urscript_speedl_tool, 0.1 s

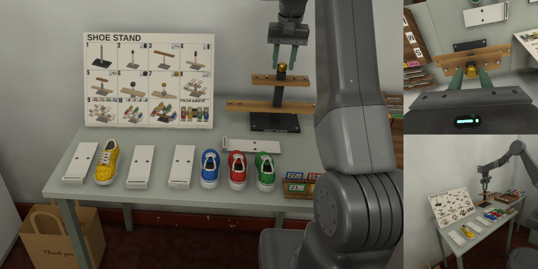R 244 475 991, 0 100 0, -99 -1 15, 37. Base. Camera 687, 0 60 80, 100 0 0

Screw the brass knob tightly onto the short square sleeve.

speedl(in_tool([0.000, 0.000, 0.000, 0.00, 0.00, 0.00]), a=5)
rq_move(211)
set_base([0.000, 0.000, 0.00])
